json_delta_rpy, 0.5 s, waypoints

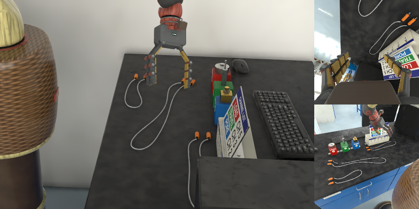R 566 -56 243, 2 -61 -79, 88 38 -27, 112. Base. Camera 544 -1491 964, -1 87 -48, 100 2 2

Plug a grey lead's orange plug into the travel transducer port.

{"arm": {"position": {"x": 65.8, "y": 49.5, "z": -93.4}, "rotation": {"roll": 27.8, "pitch": -2.1, "yaw": -29.2}, "grip": 0.34}, "base": {"forward": -0.1, "left": 0.1, "turn_left": 0.0}}
